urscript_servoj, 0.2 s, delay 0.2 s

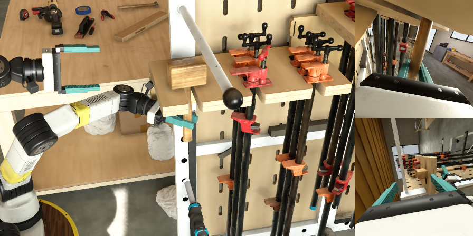R joints -17 -23 28 92 128 -50 132, 436 -8 1608, 99 6 -12, -12 -14 -98, 105. L joints 116 -43 83 105 121 72 -100, 729 48 1335, 83 -54 -15, -55 -84 0, 28. Camera 451 -1191 2256, 15 80 -58, 98 -19 -2
servoj([-0.2933, -0.4030, 0.4820, 1.6098, 2.2360, -0.8726, 2.3024]) # right
rq_move(11) # right
servoj([2.0252, -0.7583, 1.4420, 1.8300, 2.1163, 1.2633, -1.7448]) # left
rq_move(190) # left

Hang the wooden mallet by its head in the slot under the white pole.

servoj([2.0282, -0.7609, 1.4460, 1.8326, 2.1189, 1.2643, -1.7499]) # left
rq_move(97) # left
